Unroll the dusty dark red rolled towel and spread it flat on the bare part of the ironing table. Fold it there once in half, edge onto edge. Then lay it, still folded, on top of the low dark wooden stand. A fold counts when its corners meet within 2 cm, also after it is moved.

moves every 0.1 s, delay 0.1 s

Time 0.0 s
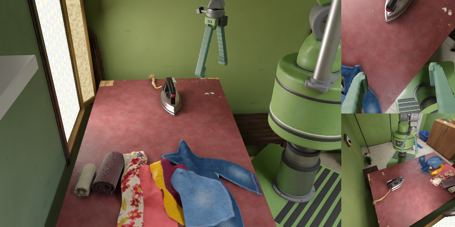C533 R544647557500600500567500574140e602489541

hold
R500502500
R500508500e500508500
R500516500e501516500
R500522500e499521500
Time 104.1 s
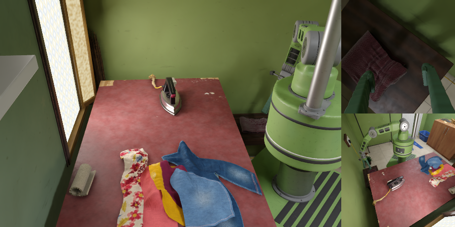C533 R660784698479597508575511565110e663630630

R493513496494537502500
R494514496495529501500
R495515497497520501500
R494518498498511500500
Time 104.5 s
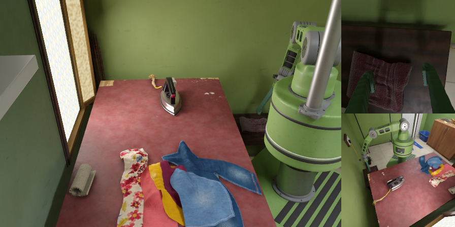C533 R657790696481598510596517521110e661633630

R495518500500505500500
R495519500
R496517500
R496516500
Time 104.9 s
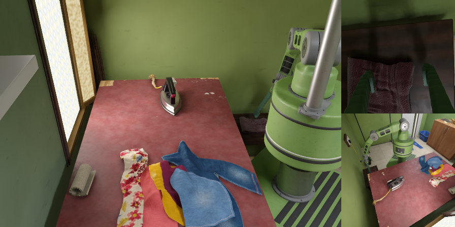C533 R655798696481598511598517514110e659642629

R496515500500500500500
R495512501
R495509501
R494506501
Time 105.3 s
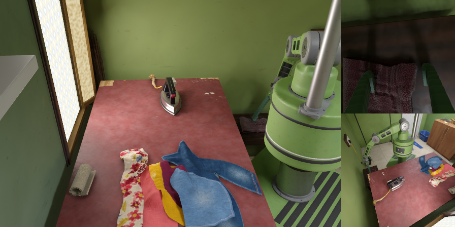C533 R653804696481598510598517514110e657649626

R493504501
R493502501
R494501501
R496501501
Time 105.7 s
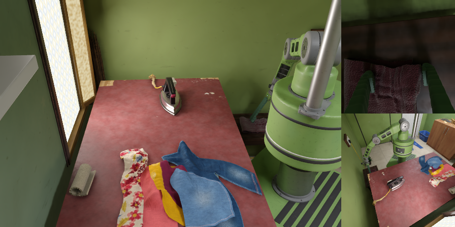C533 R650805696482598511598517514110e655650626

R497500501
hold
R499498501
R498496501
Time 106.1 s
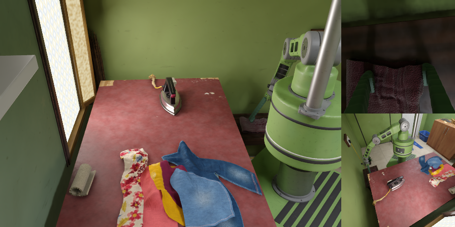C533 R649805697482598511598517514110e655650627

R498494502
R497494502
R496494503
R495495504
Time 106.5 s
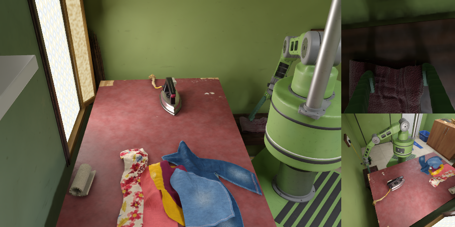C533 R648802698482598511598517514110e654647628

R495497504
R495500503
R495502503
R497504502
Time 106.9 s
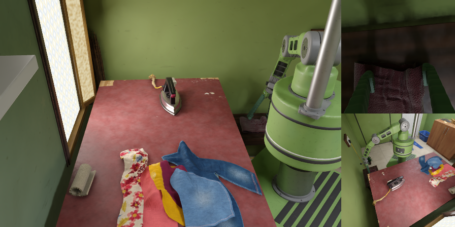C533 R646802699482598511598517514110e653648628

R498505502
R499505500
R500503500
R500501501
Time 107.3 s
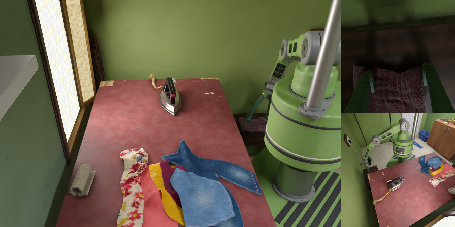C533 R645803700482598511598517514110e652651626

hold
hold
hold
R502500500
R503500500
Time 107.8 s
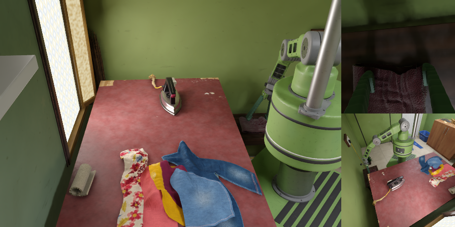C533 R645804700482598511598517514110e652651626

R505499500
R508499501
R510496501
R510492500
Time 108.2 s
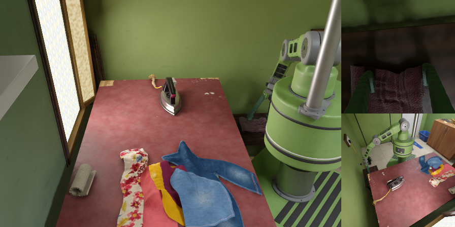C533 R648803700482598511598517514110e654651626

R509486500
R509482499500499500500
R510478500500496500500
R510476500500491500490
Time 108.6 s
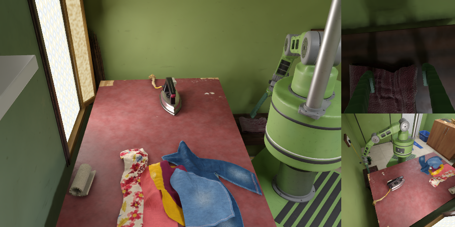C533 R651798700481598511597517515110e656644628

R509476501501483499500
R508477502502476499500
R509478504504467499500
R510477506505461499500
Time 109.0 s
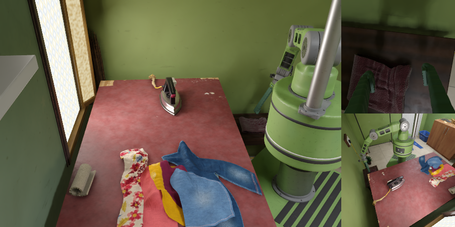C533 R656786701479597509589515544106e661633630

R510477505504458498500
R510477505504458498500
R509479505504462498500
R508482504504467499500
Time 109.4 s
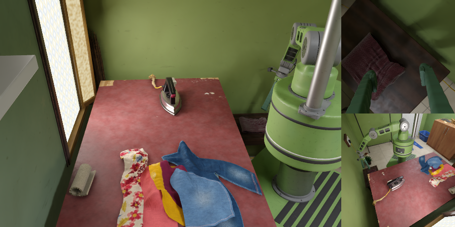C533 R660777703478598503552509585100e662632630

R506487503503476499500
R504492502502485500500
R502496501501493500500
hold
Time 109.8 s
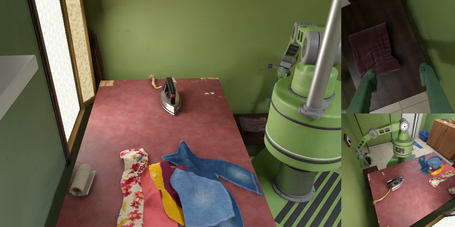C533 R663771704479598499516504599100e663631630

hold
hold
hold
hold
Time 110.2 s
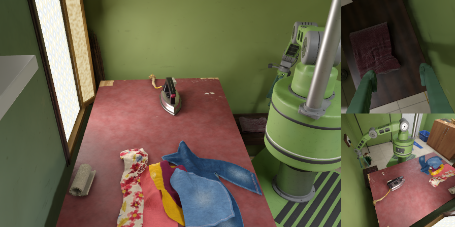C533 R663771704479598499516504599100e663631630

hold
hold
hold
hold
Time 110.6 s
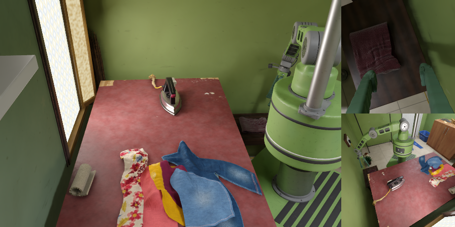C533 R663771704479598499516504599100e663631630

done
